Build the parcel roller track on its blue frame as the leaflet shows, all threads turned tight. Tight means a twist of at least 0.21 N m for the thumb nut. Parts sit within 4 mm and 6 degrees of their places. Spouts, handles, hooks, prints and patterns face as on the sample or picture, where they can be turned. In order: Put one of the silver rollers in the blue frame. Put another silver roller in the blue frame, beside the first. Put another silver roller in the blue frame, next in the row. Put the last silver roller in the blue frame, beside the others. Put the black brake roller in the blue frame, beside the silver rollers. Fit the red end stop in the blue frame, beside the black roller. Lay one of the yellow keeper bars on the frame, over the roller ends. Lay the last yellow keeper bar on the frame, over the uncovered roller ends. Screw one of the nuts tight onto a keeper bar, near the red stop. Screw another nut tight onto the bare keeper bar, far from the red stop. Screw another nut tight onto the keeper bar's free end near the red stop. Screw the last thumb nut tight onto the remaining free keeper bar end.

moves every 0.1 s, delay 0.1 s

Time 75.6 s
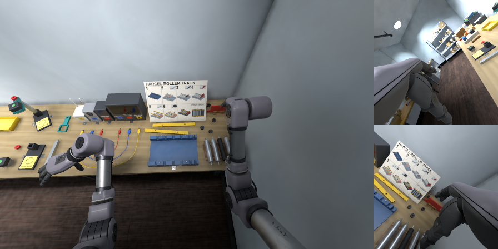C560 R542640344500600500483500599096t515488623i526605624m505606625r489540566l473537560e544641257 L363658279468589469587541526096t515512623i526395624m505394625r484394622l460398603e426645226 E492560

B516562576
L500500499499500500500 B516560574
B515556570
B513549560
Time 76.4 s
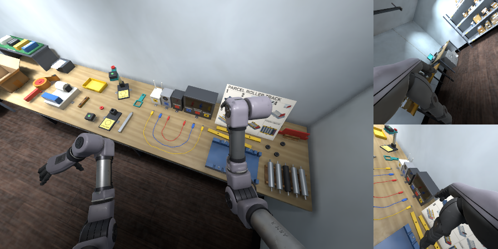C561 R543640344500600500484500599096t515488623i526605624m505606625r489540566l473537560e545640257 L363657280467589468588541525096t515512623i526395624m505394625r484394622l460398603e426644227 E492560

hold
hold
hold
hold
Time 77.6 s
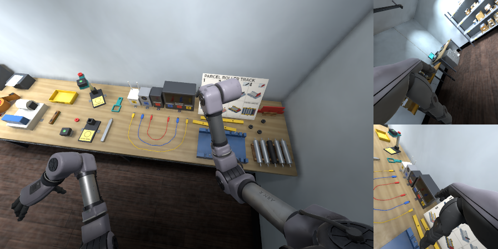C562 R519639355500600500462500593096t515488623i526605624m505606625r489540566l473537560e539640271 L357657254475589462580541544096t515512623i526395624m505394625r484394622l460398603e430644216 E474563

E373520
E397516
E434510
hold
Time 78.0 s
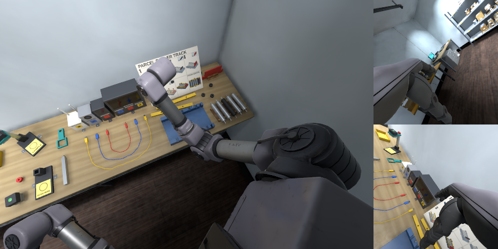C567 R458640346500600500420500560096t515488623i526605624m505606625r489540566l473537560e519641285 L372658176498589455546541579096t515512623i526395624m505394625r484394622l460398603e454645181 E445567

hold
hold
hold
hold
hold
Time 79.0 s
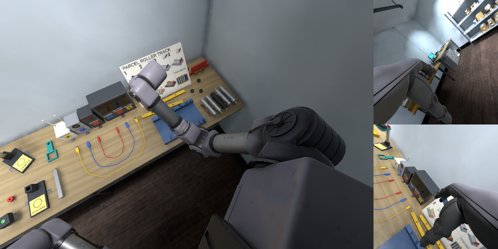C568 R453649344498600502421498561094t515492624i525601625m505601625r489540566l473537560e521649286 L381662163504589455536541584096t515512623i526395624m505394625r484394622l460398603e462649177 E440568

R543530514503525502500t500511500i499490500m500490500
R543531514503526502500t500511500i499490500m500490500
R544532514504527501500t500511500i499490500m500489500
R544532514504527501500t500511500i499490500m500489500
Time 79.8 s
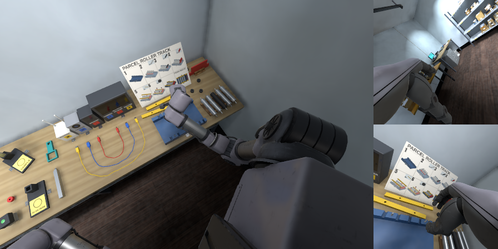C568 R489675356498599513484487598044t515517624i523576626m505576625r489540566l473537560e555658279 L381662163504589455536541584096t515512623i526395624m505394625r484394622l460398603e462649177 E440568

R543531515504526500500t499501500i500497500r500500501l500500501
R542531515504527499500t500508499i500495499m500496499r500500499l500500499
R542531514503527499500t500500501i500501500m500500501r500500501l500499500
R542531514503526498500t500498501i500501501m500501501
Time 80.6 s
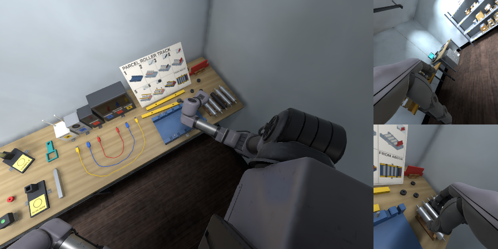C568 R525701369513597519555477580036t515521625i523573626m505573626r489540566l473537560e568655287 L381662163504589455536541584096t515512623i526395624m505394625r484394622l460398603e462649177 E440568

R533534512502521497500
R522530507501515498500
R512522504501508499500
R505512502
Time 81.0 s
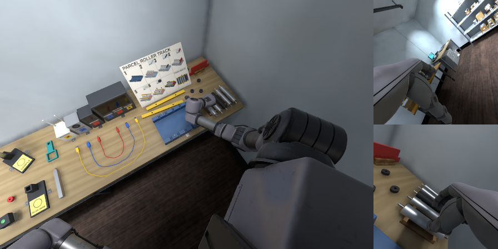C568 R539715374521596517576473560037t515521625i523572626m505573626r489540566l473537560e565654294 L381662163504589455536541584096t515512623i526395624m505394625r484394622l460398603e462649177 E440568

R501506500
R500502500
hold
hold
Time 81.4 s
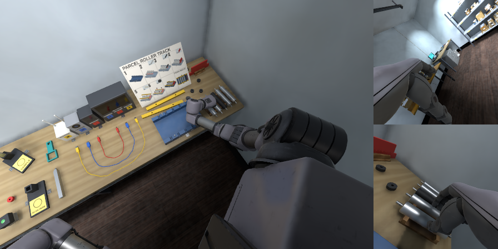C568 R541719374522596517577472557037t515521625i523572626m505573626r489540566l473537560e563654294 L381662163504589455536541584096t515512623i526395624m505394625r484394622l460398603e462649177 E440568

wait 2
R501506501
R502512502
R502516502
R502518501
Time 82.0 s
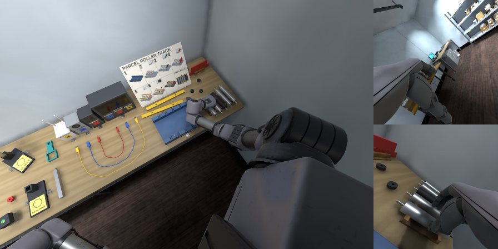C568 R541721375522596517577472558037t515521625i523572626m505573626r489540566l473537560e562654294 L381662163504589455536541584096t515512623i526395624m505394625r484394622l460398603e462649177 E440568

R501517500
R500514499
R499508499
R500503500
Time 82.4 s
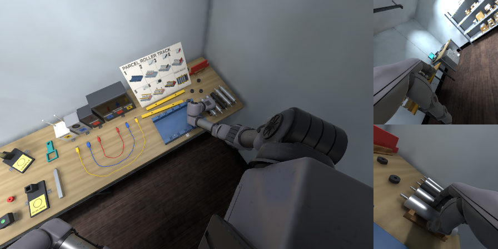C568 R541728375522596517577472558037t515521625i523572626m505573625r489540566l473537560e558654295 L381662163504589455536541584096t515512623i526395624m505394625r484394622l460398603e462649177 E440568

hold
hold
hold
Rt500504500i499494500m500496500
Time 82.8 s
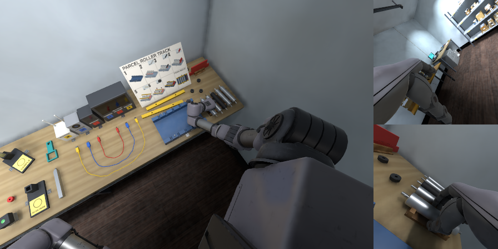C568 R541729375522596517577472558037t515521624i523572626m505573626r489540566l473537560e558654295 L381662163504589455536541584096t515512623i526395624m505394625r484394622l460398603e462649177 E440568

Rt500505500i499493500m500495500
Rt500505500i499492499m500494500
Rt500500499i500497499m500494500
Rt500502499i500496499m500499499
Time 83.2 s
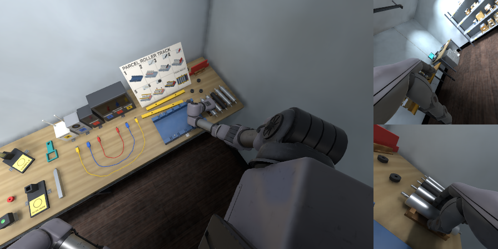C568 R542729375522596517577472558029t515524625i522567626m505568626r489540566l473537560e558654295 L381662163504589455536541584096t515512623i526395624m505394625r484394622l460398603e462649177 E440568

Rt501511498i499493498m500497498r500500499l500500499
Rt502519496i499490498m500494497r500500497l500500497
Rt502524493i499487496m500490496
R499494500r500500497l500500497
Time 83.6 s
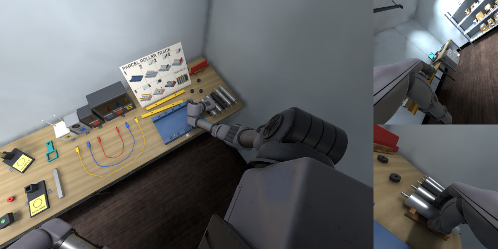C568 R542729375522596517577472558027t515525624i522567626m505567625r489540564l473537558e558654295 L381662163504589455536541584096t515512623i526395624m505394625r484394622l460398603e462649177 E440568

R500485500t502522494i499486496r500500497
R498473500499500501500r500500497l500500498
R494462498r500500497l500500498
R482459492497501503500
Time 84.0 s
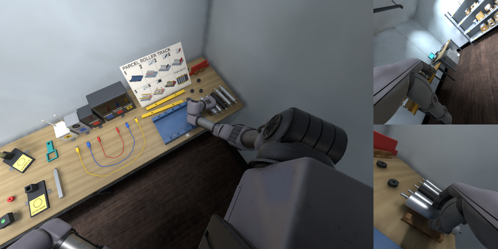C568 R541721375521596516577473558026t514525624i522566626m505567625r489540561l473537555e561654295 L381662163504589455536541584096t515512623i526395624m505394625r484394622l460398603e462649177 E440568

R468467484495502506500r500501497l500501498
R457481478494502508500
R452491475493502509500
R451497474493502510500t503522493r500501499l500501499
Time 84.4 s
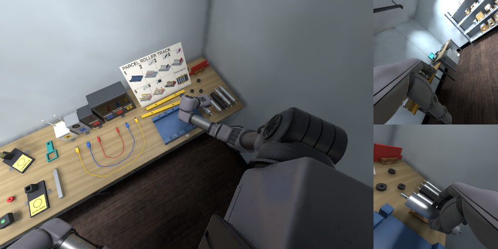C568 R527709367513599509580484557026t514525624i522566626m505567625r488541557l473538553e560655292 L381662163504589455536541584096t515512623i526395624m505394625r484394622l460398603e462649177 E440568

R452499476493502510500
R451500475493502510500
R451500475493503510500r500501499l500501499
R450500474493503510500
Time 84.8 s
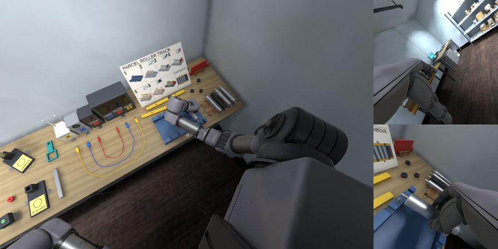C568 R506709356499600499583502556026t514525624i522566626m505567625r488542557l472539552e547656288 L381662163504589455536541584096t515512623i526395624m505394625r484394622l460398603e462649177 E440568

R451499475493502510500
R451499475493502511500
R453500475494502510500
R454504476494502510500
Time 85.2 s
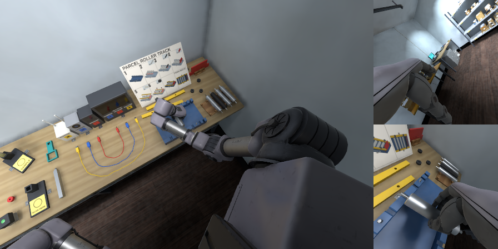C568 R485709345484598490584519551026t514525624i522566626m505567625r488543556l472540551e534654283 L381662163504589455536541584096t515512623i526395624m505394625r484394622l460398603e462649177 E440568

R454510476494502510500
R465515481496501508500
R479518488497501505500
R492516495
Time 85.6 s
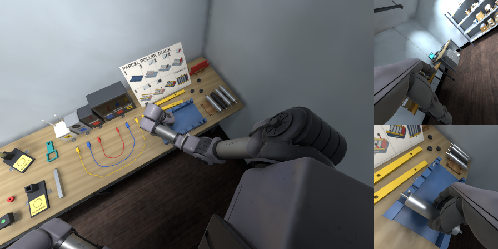C568 R467714336472595483581533548026t514525624i522566626m505567625r488543556l472540551e523651279 L381662163504589455536541584096t515512623i526395624m505394625r484394622l460398603e462649177 E440568

R497509499
hold
R500500500t504522494m500491497
hold
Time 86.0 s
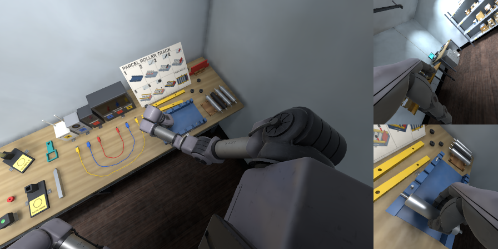C568 R466717335471594483581534547026t514525624i522566626m505567625r488543556l472540551e522650280 L381662163504589455536541584096t515512623i526395624m505394625r484394622l460398603e462649177 E440568

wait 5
R500500501
hold
R500499501
hold
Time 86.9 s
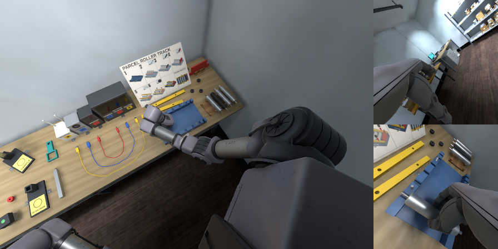C568 R466718335471594483581534547026t515525624i522566626m505567625r488543556l472540551e522650280 L381662163504589455536541584096t515512623i526395624m505394625r484394622l460398603e462649177 E440568

hold
R502505501500499501500
R503510501
R503514501
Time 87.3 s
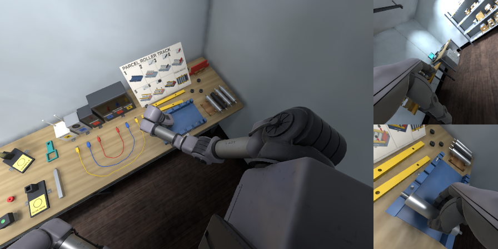C568 R466718335470594483581534548026t515525624i522566626m505567625r488543556l472540551e522650280 L381662163504589455536541584096t515512623i526395624m505394625r484394622l460398603e462649177 E440568

R500514501
R499513501
R500511500
R501507500
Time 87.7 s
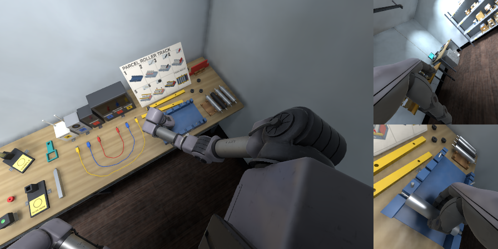C568 R467724335470594482581535548026t515525624i522566626m505567625r488543556l472540551e522650281 L381662163504589455536541584096t515512623i526395624m505394625r484394622l460398603e462649177 E440568

hold
hold
Rt502517496i499490497m500493498
Rt501506499i500496499m500498499
Rt500499500i500501500m500501500
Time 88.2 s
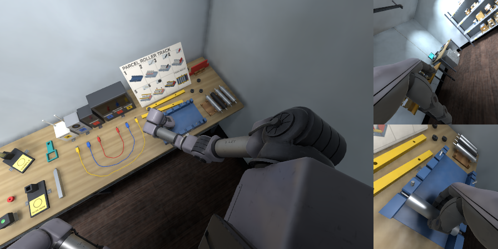C568 R467726335470594483581535548026t515525624i522566626m505567625r488543556l472540551e522650281 L381662163504589455536541584096t515512623i526395624m505394625r484394622l460398603e462649177 E440568

hold
Ri500501500m500501500
Rt500500499i500501500m500501500
Rt500498500i500503500m500503500
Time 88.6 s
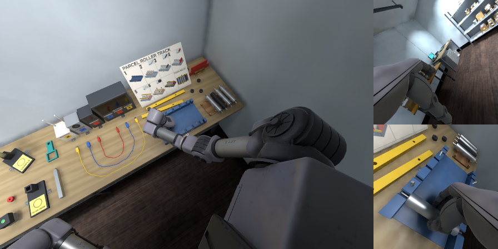C568 R467726335470594482581535548030t515523624i522568626m505568625r488543556l472540551e522650281 L381662163504589455536541584096t515512623i526395624m505394625r484394622l460398603e462649177 E440568

Rt500495500i501506500m500505500r500499503l500499502
Rt500497500i500504499m500503500r500498506l500499504
Rt500499500r500497506l500499504
R500498500t500501500r500499506l500499505
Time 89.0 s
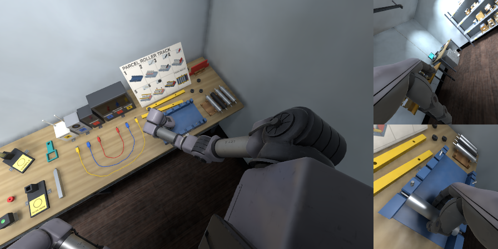C568 R467726335470594482581535548038t515519624i523573625m505572625r489541560l473539554e522650281 L381662163504589455536541584096t515512623i526395624m505394625r484394622l460398603e462649177 E440568

R500490500r500500504l500499504
R502480502500500499500t500501500r500500503l500499503
R512473508501499497500
R525473515503499495500l500500501
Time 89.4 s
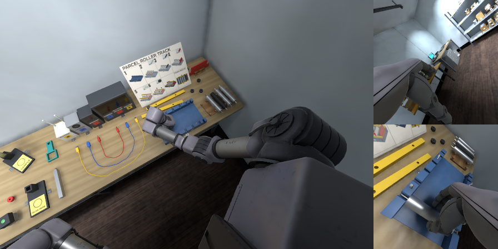C568 R468720336471594483581534548037t515520624i523573625m505572625r489540565l473538559e523650280 L381662163504589455536541584096t515512623i526395624m505394625r484394622l460398603e462649177 E440568

R538482521505499493500
R546492524505498492500
R550498527505498490500
R551499528506498490500
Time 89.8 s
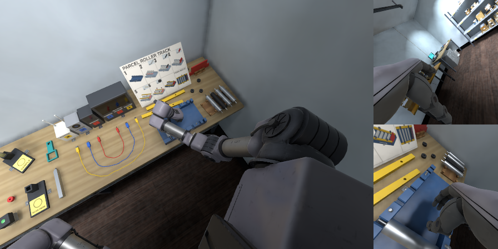C568 R485714345481597488583522552037t515521624i523573625m505572625r489540566l473538559e532653282 L381662163504589455536541584096t515512623i526395624m505394625r484394622l460398603e462649177 E440568

R550500528506498490500
R549501527506498491500
R550501528506498491500
R549500527506498491500
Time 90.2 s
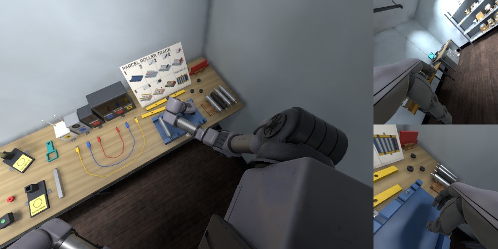C568 R506714357495600496583506555037t515521624i523573625m505572625r489540566l473538559e545655288 L381662163504589455536541584096t515512623i526395624m505394625r484394622l460398603e462649177 E440568

R549500527507498491500
R550500527507498491500
R549500526506499491500
R548501527506499491500
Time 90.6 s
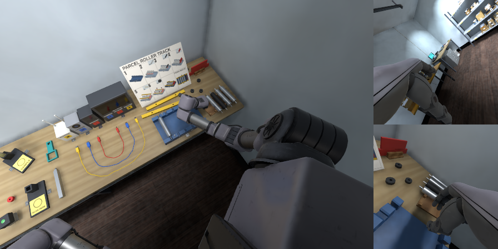C568 R527714369507600506581491558037t515521624i523573625m505572625r489540566l473538559e558655293 L381662163504589455536541584096t515512623i526395624m505394625r484394622l460398603e462649177 E440568

R548503527507498491500
R545506524506498492500
R534509517505499494500
R520511511503499496500
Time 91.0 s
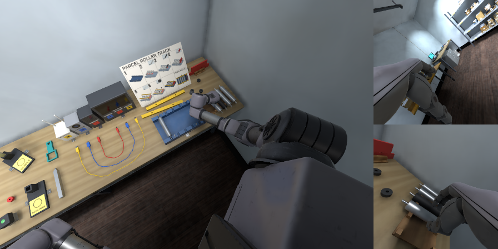C568 R547715380519597514578476558037t515521624i523573625m505572625r489540566l473538559e569652298 L381662163504589455536541584096t515512623i526395624m505394625r484394622l460398603e462649177 E440568

R508509505502499498500
R503504502501500499500
R501501500
R500500500
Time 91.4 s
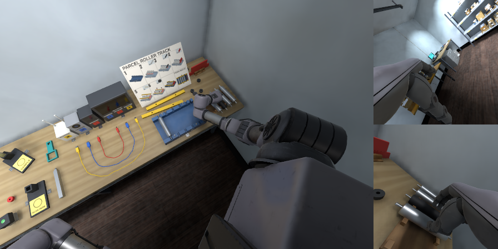C568 R551718382522596516577473558037t515521624i523573625m505572625r489540566l473538559e570652300 L381662163504589455536541584096t515512623i526395624m505394625r484394622l460398603e462649177 E440568

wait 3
R500506500
R501513500
R500518499500499500500
R500519499
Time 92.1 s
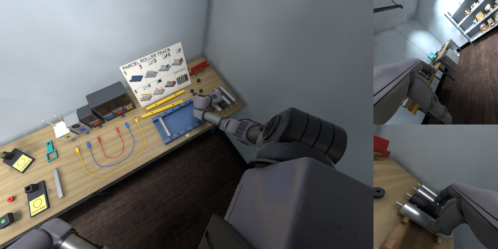C568 R551721382522596516577473558037t515521624i523573625m505572625r489540566l473538559e568652299 L381662163504589455536541584096t515512623i526395624m505394625r484394622l460398603e462649177 E440568

R500518499
R500515500
R500509500
R501504500m500502500
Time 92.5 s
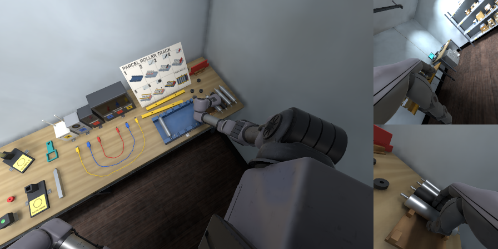C568 R551728382522596517576472558036t515521624i523572625m505571625r489540566l473538559e563652299 L381662163504589455536541584096t515512623i526395624m505394625r484394622l460398603e462649177 E440568

Ri500501501m500503501
hold
hold
Rt500502500i500499500m500501501
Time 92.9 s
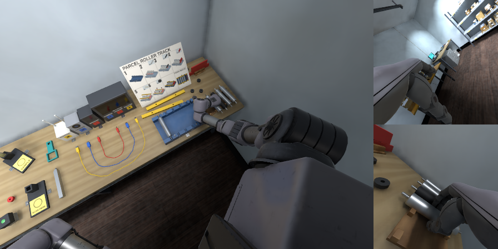C568 R551728382522596517576472558036t515521624i523572625m505571625r489540566l473538559e563652299 L381662163504589455536541584096t515512623i526395624m505394625r484394622l460398603e462649177 E440568

Rt500505500i500495500m500497501
Ri499495500m500496501
Rt500504500i499495500m500496501
Rt500501500i500499500m500501500
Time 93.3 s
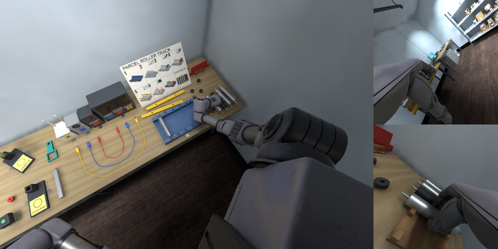C568 R551729382522596517576472558030t515524624i522568626m505568625r489540566l473538559e563652299 L381662163504589455536541584096t515512623i526395624m505394625r484394622l460398603e462649177 E440568

Rt501509498i500496499m500498499r500500499l500500499
Rt502517496i499492498m500494498r500500497l500500497
Rt502522494i499489497m500491497
R501500499t502520494r500500497l500500498
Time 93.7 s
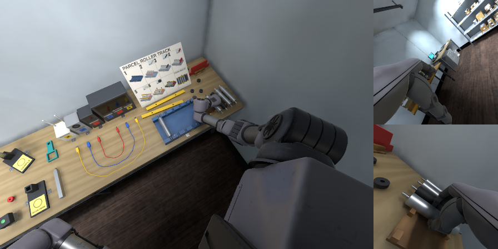C568 R551729382522596517576472558027t515525624i522567626m505568625r489540564l473538558e563652299 L381662163504589455536541584096t515512623i526395624m505394625r484394622l460398603e462649177 E440568

R501492499t502521494i499488497m500489497r500500497l500500498
R500481499l500500498
R496466500500500501500r500500497l500500498
R491458497499501502500
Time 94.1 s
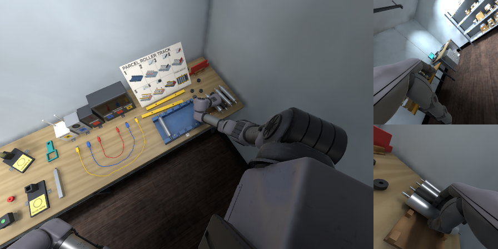C568 R551725382522596517576472558026t515526624i522567626m505567625r489540561l473538555e566652299 L381662163504589455536541584096t515512623i526395624m505394625r484394622l460398603e462649177 E440568

R478462489496501505500m500490496r500501497l500501498
R465471481494502507500
R456484477493502508500
R453493476493502509500r500501499l500501498
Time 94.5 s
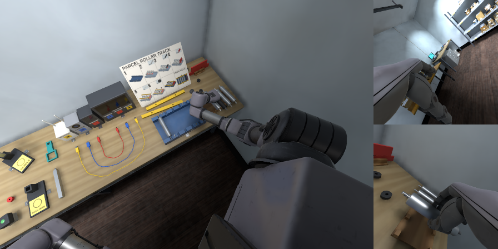C568 R542710377516598512579480558026t515526624i522567626m505567625r488541557l473539553e570652298 L381662163504589455536541584096t515512623i526395624m505394625r484394622l460398603e462649177 E440568

R452498475493502510500
R451499474492503511500
R451499474493503510500r500502499l500501499
R452499475493502510500
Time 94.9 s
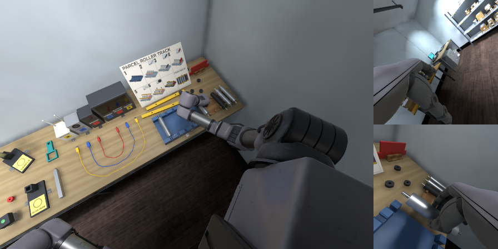C568 R522709366502600502582497557026t515526624i522567626m505567625r488542556l472540551e559655294 L381662163504589455536541584096t515512623i526395624m505394625r484394622l460398603e462649177 E440568

R452500474493502510500
R453500475493502511500
R452500475493502511500
R453502475493502510500
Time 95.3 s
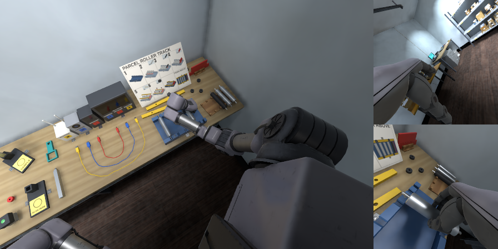C568 R501709355488599492583515553026t515526624i522567626m505567625r488543556l472540550e546655289 L381662163504589455536541584096t515512623i526395624m505394625r484394622l460398603e462649177 E440568

R456507476494502510500
R461513478495502509500
R473517485496502506500
R485517493498501504500
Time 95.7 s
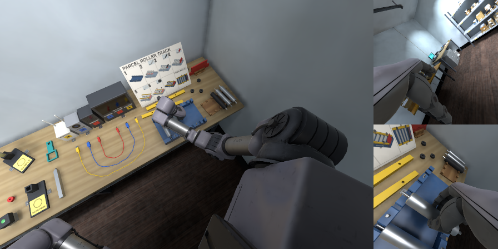C568 R483712344474595484582531549026t515526624i522567626m505567625r488543556l472540550e535654284 L381662163504589455536541584096t515512623i526395624m505394625r484394622l460398603e462649177 E440568

R496512499
R500506499
hold
hold
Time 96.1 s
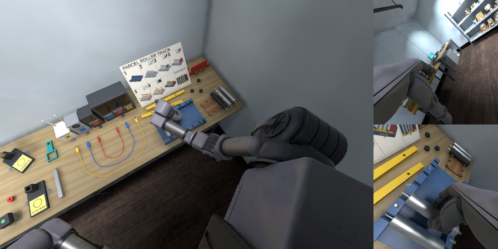C568 R479717342470594483581534548026t515526624i522567626m505567625r488543556l472540550e533653284 L381662163504589455536541584096t515512623i526395624m505394625r484394622l460398603e462649177 E440568

hold
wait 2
R500505500500499500500
R500510500499498499500
R500513499
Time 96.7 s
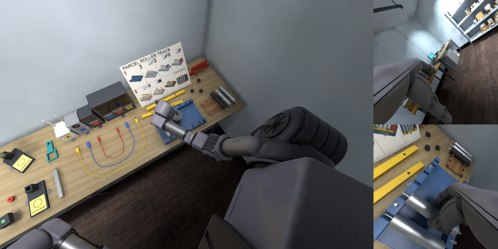C568 R479719342471594482581534548026t515526624i522567626m505567625r488543556l472540550e533654283 L381662163504589455536541584096t515512623i526395624m505394625r484394622l460398603e462649177 E440568

R499513500
R500513500
R500511500
R500507500
